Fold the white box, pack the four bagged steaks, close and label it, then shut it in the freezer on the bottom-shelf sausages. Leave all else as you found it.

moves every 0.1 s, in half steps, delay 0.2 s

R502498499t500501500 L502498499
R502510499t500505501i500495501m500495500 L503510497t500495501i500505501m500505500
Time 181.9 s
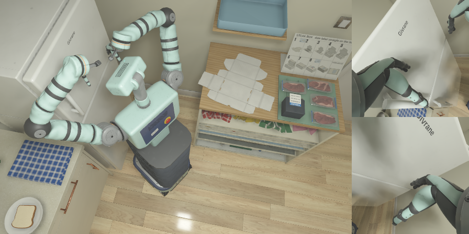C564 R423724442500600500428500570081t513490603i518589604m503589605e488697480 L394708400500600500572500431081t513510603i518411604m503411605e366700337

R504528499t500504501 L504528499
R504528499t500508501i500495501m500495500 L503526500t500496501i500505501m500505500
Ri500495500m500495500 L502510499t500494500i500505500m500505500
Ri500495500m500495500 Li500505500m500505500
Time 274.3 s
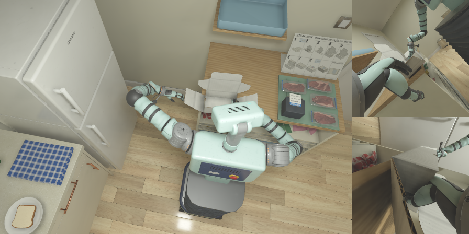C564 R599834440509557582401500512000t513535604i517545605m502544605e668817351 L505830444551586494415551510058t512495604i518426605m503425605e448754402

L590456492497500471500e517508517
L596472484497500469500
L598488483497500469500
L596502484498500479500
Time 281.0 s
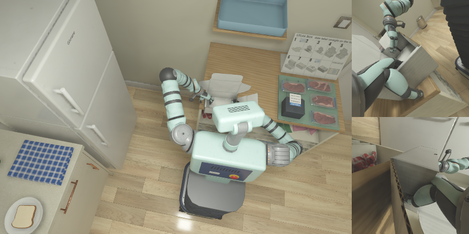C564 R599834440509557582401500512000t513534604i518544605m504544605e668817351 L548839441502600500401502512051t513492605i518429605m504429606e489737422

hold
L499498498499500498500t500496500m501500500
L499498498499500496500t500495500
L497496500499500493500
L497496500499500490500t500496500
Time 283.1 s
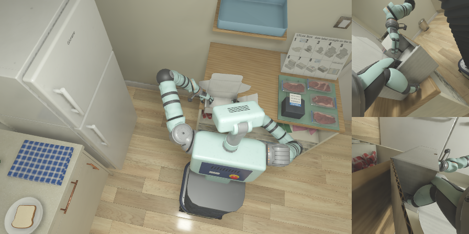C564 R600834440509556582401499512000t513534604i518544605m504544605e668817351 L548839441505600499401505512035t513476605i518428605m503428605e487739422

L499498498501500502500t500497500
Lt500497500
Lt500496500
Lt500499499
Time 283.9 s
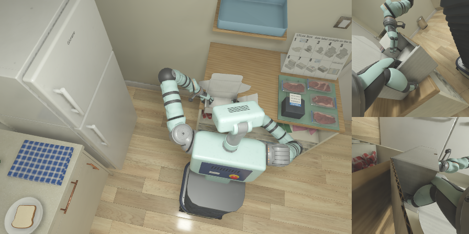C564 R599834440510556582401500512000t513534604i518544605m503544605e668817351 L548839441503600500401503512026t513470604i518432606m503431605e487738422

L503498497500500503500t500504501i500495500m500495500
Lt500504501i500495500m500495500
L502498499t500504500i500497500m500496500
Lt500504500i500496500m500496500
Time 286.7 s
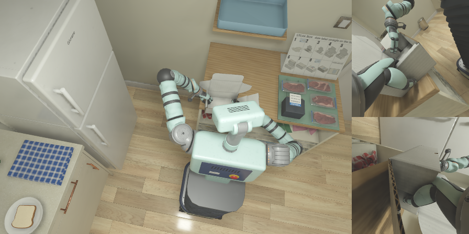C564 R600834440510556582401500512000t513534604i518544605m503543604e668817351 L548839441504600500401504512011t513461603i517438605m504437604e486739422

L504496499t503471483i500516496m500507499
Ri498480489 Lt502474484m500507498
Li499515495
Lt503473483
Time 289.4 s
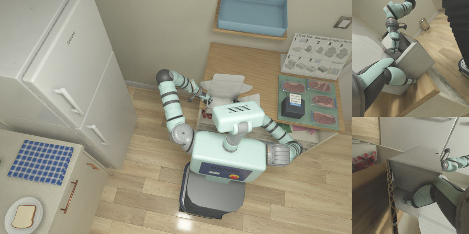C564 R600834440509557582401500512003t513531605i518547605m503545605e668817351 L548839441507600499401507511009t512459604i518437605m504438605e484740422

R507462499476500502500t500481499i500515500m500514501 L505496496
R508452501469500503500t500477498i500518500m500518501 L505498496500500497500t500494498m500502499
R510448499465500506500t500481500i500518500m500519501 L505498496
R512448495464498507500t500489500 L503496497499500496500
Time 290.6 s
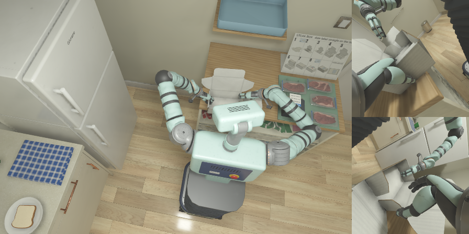C564 R611809432489594533401486507058t513504604i518574605m503574606e684785361 L551839441512599498401513511007t512458604i518439605m504439605e482743422

R602506490470500520500
R602514490474502519500 L499506498
R594522491480504520500
R578544489491504521500
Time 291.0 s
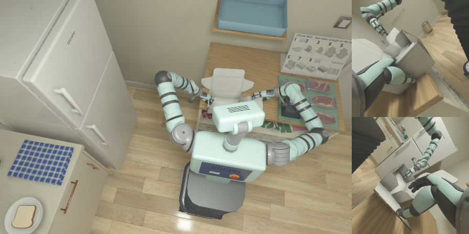C564 R633809429474596512405473512058t513504604i518574605m503574606e687783355 L551839441513599498402514511007t512458604i518439605m504439605e482744422

R559562489500504521500e490550482
R533566493503504516500e481560490
R509560498502502509500e480550498 Lt502495498i500501500m500502500
R497536500m501501499
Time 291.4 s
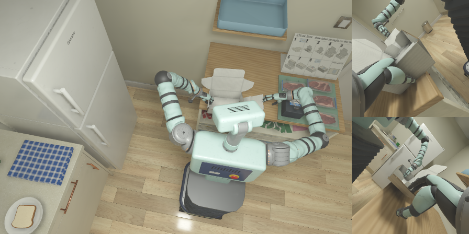C564 R648820427459591507410458516058t513504604i518574605m503574606e686792351 L551840441513599498402514511007t512458604i518439605m504439605e482744422

hold
hold
R499498498500500500500
hold
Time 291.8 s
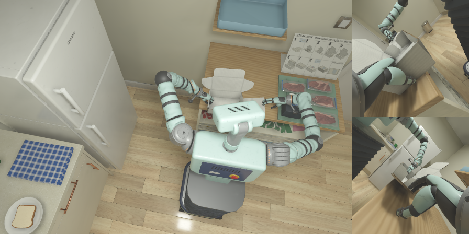C564 R648826427457590508412456516059t513503604i518574605m504575605e684795351 L551840441513599498402513511007t512459604i518439605m504439605e482744422

L499506498t501495499
L499504498t500498500m500501500
L499502498501502502500t500501500i500499500m500499500
L500498500501502504500i500498500m500498500
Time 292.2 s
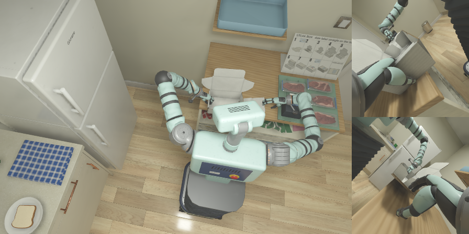C564 R648827427457590508412456516059t513503604i518575605m504575605e684795351 L551839441513599498402513511007t512459604i518439605m504440605e482744422

L500496500500502506500t500502500i500497500m500497500
L500494500501500504500t500502499i500497500m500497500
L502492499501500504500t500508499i500494500m500494500
L502492496t501518498i500488500m500489500
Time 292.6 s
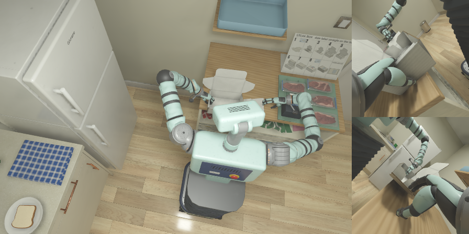C564 R648827427457590508412456516059t513503604i518575605m504575605e684795351 L551839441510600499401510512013t512462604i518437605m504437605e485742422

L503494495t501527499i500486500m500487500
L505496496t501521500i500491500m500491500
L506496498t500513501i500498500m500497500
L506496498i500503500m500502500
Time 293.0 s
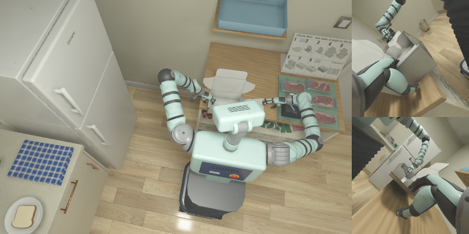C564 R648826427457590508412456516059t513503604i518575605m504575605e684795351 L552838441509600499401509512047t513483603i518423605m504424605e486741422

L503496497i500504500m500504500
L503496497i500505500m500505500
Li500505500m500505500
L500498497i500505500m500505500
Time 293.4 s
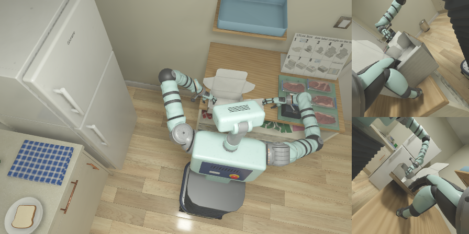C564 R648827427457590508412456516059t513503604i518575605m504575605e684795351 L554838441509600499401509512049t513488604i518427605m504427605e487740422

Li500504500m500505500
L499498498i500503500m500503500
Li500502500
hold
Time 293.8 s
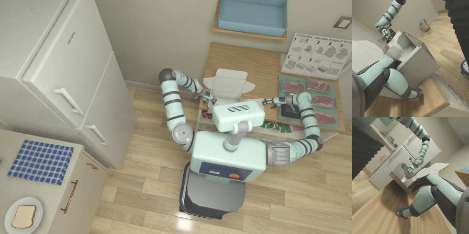C564 R648827427457590508412456516059t513503604i518575605m504575605e684795351 L554838441509600499401509512043t513488604i518432605m504433605e487740422

hold
hold
L496498498
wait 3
Lt500495500i500505500m500505500
hold
L497498497500502500500i500505500m500505500
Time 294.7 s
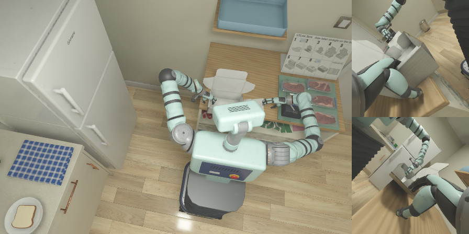C564 R648827427457590508412456516059t513503604i518575605m504575605e684795351 L554838441509600499401509512043t513488604i518433605m504433605e487741422

Lt500496500i500505500m500505500
Lt500496500i500505500m500505500
Li500505500m500505500
L499498498500502500500t500496500i500505500m500505500
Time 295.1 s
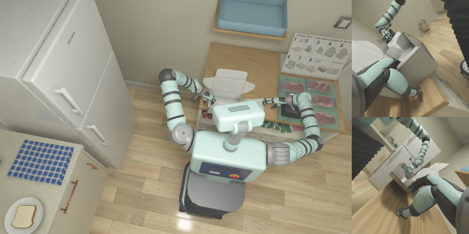C564 R648827427457590508412456516059t513503604i518575605m504575605e684795351 L554838440509600498401509513031t513483604i518440605m504440605e487741422

Lt500496500i500505500m500505500
Lt500496500i500505500m500505500
Lt500496500i500505500m500505500
L499498498502502499500t500496500i500505500m500505500
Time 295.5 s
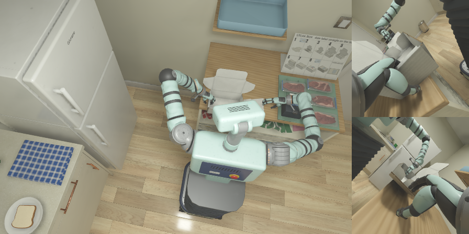C564 R648827427457590508412456516059t513503604i518575605m504575605e684795351 L554838440508600498401509514021t513479604i518445605m504446605e488741423

Lt500496500i500505500m500505500
L494498500t500495500i500505500m500505500
L490498501t500495500i500506500m500505500
L481498503500502500500t500495500i500506500m500500499
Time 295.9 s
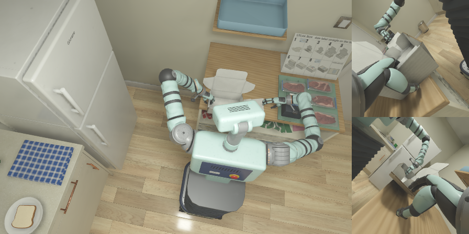C564 R648827427457590508412456516059t513503604i518575605m504575605e684795351 L554838440509600499402509515011t513475605i518451606m504451606e487741423

L473500505t500496499i500504499m500502499
L468500506t501486495i499510495m500505497
L468500506t502477490i499515492m500509496
L473500505t503475488i498517491m500509496
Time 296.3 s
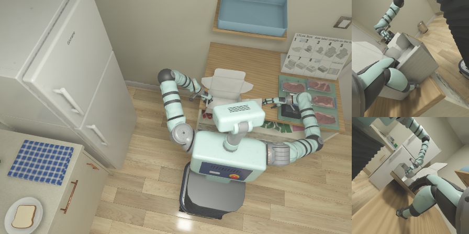C564 R648827427457590508412456516059t513503604i518575605m504575605e684795351 L549838442509600499402509516006t513472605i518454606m504452605e484741422

L479500502t503474488i497517491m501510495
L487504500499502498500i494516492
L493506501499500496500m501511495
L494508500499500496500t504475489
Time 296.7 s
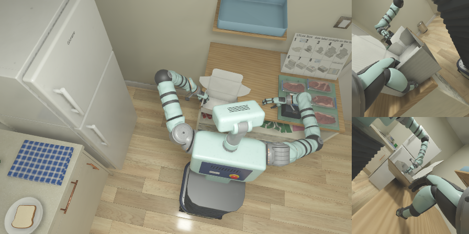C564 R648826427457590508412456516059t513503604i518575605m504575605e684795351 L544839443509600499402509516004t512470604i520456605m504453605e482741421

L497510500500500497500
L497510500
hold
Lt506476489
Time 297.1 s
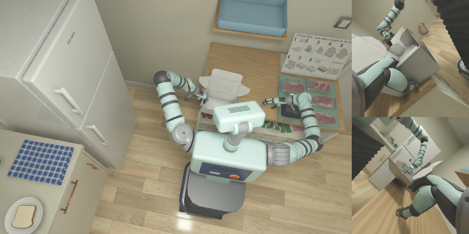C564 R648826427457590508412456516059t513503604i518575605m504575605e684795351 L544839443512599498402512516003t512470604i519455605m505453605e480743421

hold
R496498495500502500500
R489510478500506500500
R481524459500510500500
R461530444500514503500
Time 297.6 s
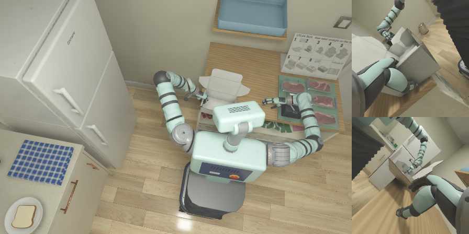C564 R648827426457590509412456517059t513503604i518575605m504575605e685796348 L544839443512599498402512516003t512470604i519455605m505453605e480743421

R440522441501514507500
R431490464504510515500
R425458492507504520500
R422448513508500525500
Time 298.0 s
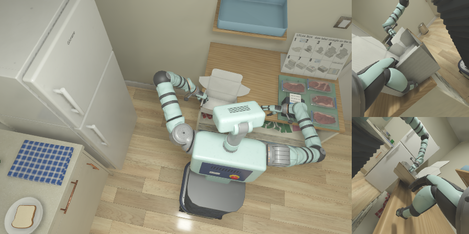C564 R638832415455588514416453526059t513503604i518575605m504575605e685801333 L544839443512599499402512516003t512470604i519455605m505453605e480743421

R420452523508500528500
R411466528509500529500 Lt507476489i497518491m499512494
R405482531510500531500
R402496530509500523500e447552537
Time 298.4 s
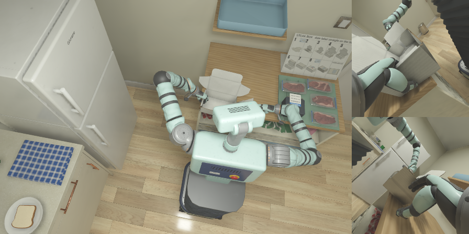C564 R621822418439577519427436523059t513503604i518575605m504575605e679809338 L544839443512599498402512516003t512470604i519455605m505453605e480743421

R407506529506500513500e454538539
R426510524500500497500m499499501
R445512518494500481500
R461514512491500471500
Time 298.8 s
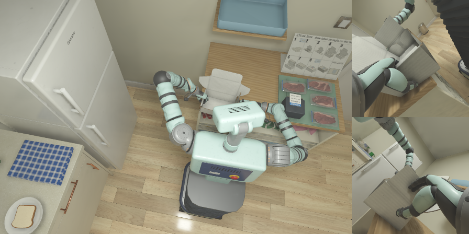C564 R600822424429567522436425520059t513503604i518574605m504575605e670817346 L544839443512599498402512517003t513470604i519455605m504453605e480743421

R471514509489502465500m500502500
R477516507487502463500
R481516506489500465500
R484518506489500465500
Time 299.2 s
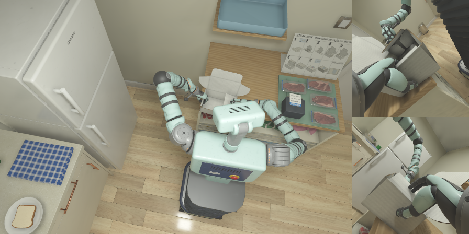C564 R593826427446582517422443525059t513503604i518574605m503575605e673809356 L544839443512599498402512517003t513470604i519455605m504453605e480743421

R487520503489500465500
R496524501489500465500
R506526500489500465500
R508526501487500463500 Lt508476489i497518491
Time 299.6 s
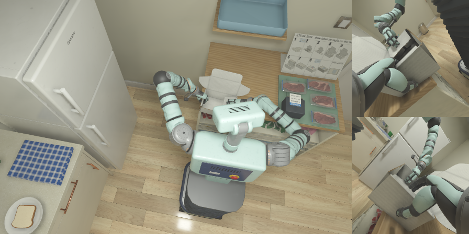C564 R590831427469595510410468528060t513503604i518575605m503575605e674800366 L544839443512599498402512517003t513470604i519455605m504453605e480743421

R507524499487500463500m501499501
R502518499490500469500i500498500
R497510500493500477500
R497504500497500487500
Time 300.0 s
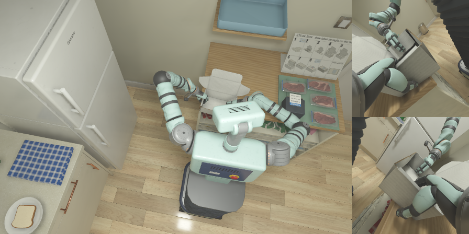C564 R593837427495600502405495530060t513503604i518576605m504576605e671793374 L544839443512599498402512517003t513470604i518455605m504453605e480743421

hold
R500498500
Rm499498499
Rt500504500m499500499
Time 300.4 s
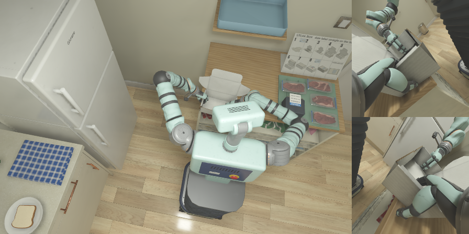C564 R593838427503600500405503530059t513503604i518575605m504575606e670792376 L544839443512599498402512517004t513470604i518455605m504453605e480743421

Rt500506500
hold
Rt499506500
Rt499505500i500499500
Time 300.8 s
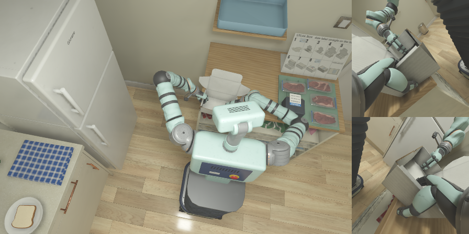C564 R593838427503600500405503530055t513508604i518575605m503576605e670792376 L544839443512599498402512517004t513470604i518455605m504453605e480743421

Rt500505500
Rt500504500
Rt500504500
hold
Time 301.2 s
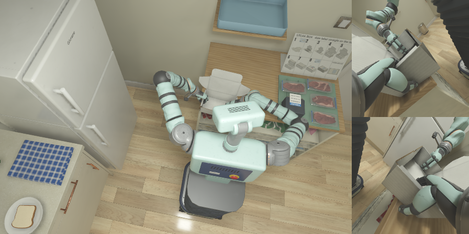C564 R593838427503600500405503530049t513514604i518575605m503576605e670792376 L544839443512599498402512517004t513470604i518455605m504453605e480743421

Rt500503500
Rt500503500
hold
Rt500502500
Rt500502500
Rt500502500 Lt509476489m500513494
Rt500502500
Rt500502500
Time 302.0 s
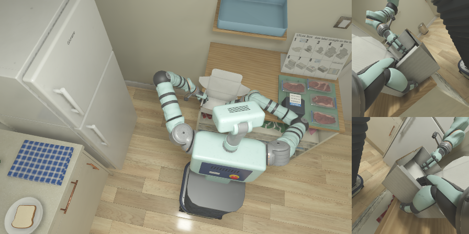C564 R593838427503600500405503530044t513518604i518575605m503576605e670792376 L544839443512599498402512517004t513470604i518455605m504453605e480743421

Rt500502500
Rt500502500
Rt500501499i500497500m500499500
Rt500504499i500494500m500497500
hold
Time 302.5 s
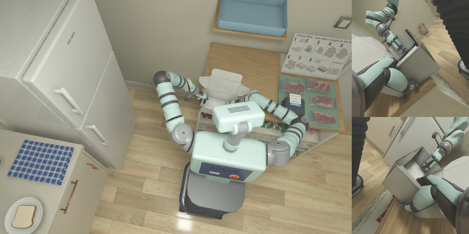C564 R593838427503600500405503530042t513521604i518575605m503576605e670792376 L544839443512599498402512517004t513470604i518455605m500453606e480743421

Lm504514493
Rt500502500i500495500m500498500
Rt500502500m500498500
Ri500495500
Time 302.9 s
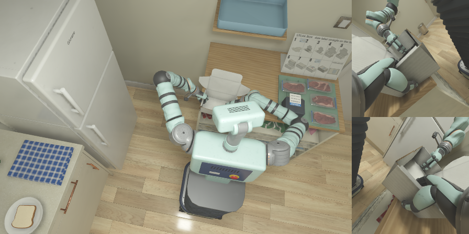C564 R593838427503600500405503530036t513524603i518572605m503573605e670792376 L544839443512599498402512517004t513470604i518455605m503453606e480743421

Rt500503499i500495500m500498500
Rt500505499i500494500m500497500
Rt500506499i500494500
R500498497t500507499i500494500m500497500
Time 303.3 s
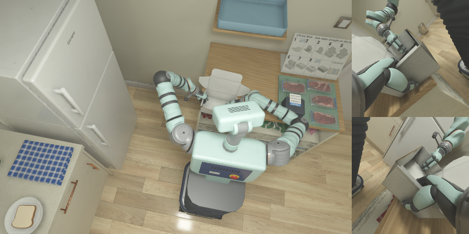C564 R593838427503600500405503530032t513526603i518569605m503570605e670792376 L544839443512599498402512517004t513470604i518455605m504453606e480743421

Rt501508498i500493499m500497500
R500496500500500503500t501509497i500493499m500496499
R500496500501500507500t501510497i500492499m500496499
R502498499502500509500t501511496
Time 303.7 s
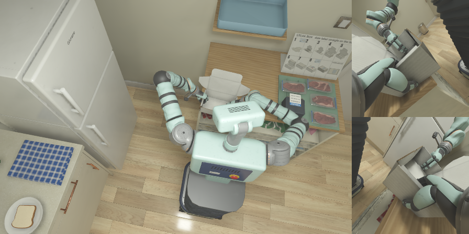C564 R594838427502600500405502530025t513528603i518565605m503567605e671792376 L544839443512599498402512517004t513470604i518455605m504453606e480743421

R500498497503500510500t501512496i500493499m500497500
R500496497505500512500t502512496i499493499m500497500
R502496499505500512500t502512496i499492498m500497500
R502498499505500512500t502513495i499490498
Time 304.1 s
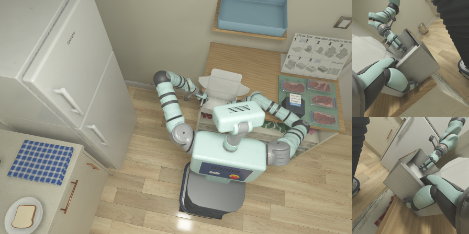C564 R594838427494600502405494530019t513531602i518562605m503563604e673794372 L544839443512599498402512517004t513470604i518455605m504453606e480743421

R502496499503500513500t502514495i500489498m500496499
R500496497503500513500t502514495i500489498m500496499
R499496498505500512500t502515494i500488497m500495499
R499498498505500512500t502515494i500488497
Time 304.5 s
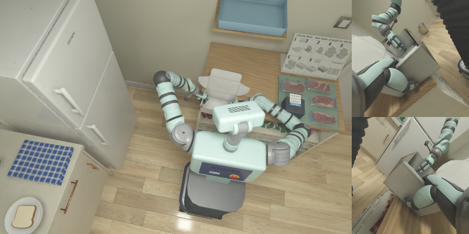C564 R595838427485599505406484530014t513534602i517560605m503561604e674797368 L544839443512599498402512517004t514470604i518455605m504453606e480743421

R499498498505500512500t502516493i500488497m500496499
R499498498502500509500t503518493i500488497m500496499
R499496498t503520491i499488496m500496499
Rt503521490i499487496m500495499
